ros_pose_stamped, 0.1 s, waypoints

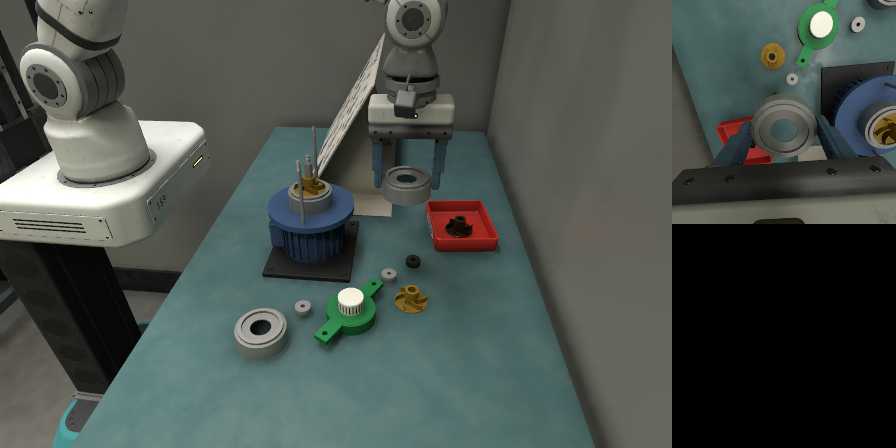R 592 -56 176, 1 0 -100, -100 -1 -1, 73. Base. Camera 581 -628 491, -14 81 -57, 99 15 -3
pose: {position: {x: 0.5916, y: -0.0564, z: 0.1757}, orientation: {x: -0.710, y: 0.704, z: -0.005, w: 0.003}}
gripper: {position: 0.0730}
base: {forward: 0.0000, left: 0.0000, turn_left: 0.000}

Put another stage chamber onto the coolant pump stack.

pose: {position: {x: 0.5391, y: -0.0446, z: 0.2358}, orientation: {x: -0.711, y: 0.703, z: -0.002, w: -0.002}}
gripper: {position: 0.0631}
base: {forward: 0.0001, left: 0.0000, turn_left: 0.000}
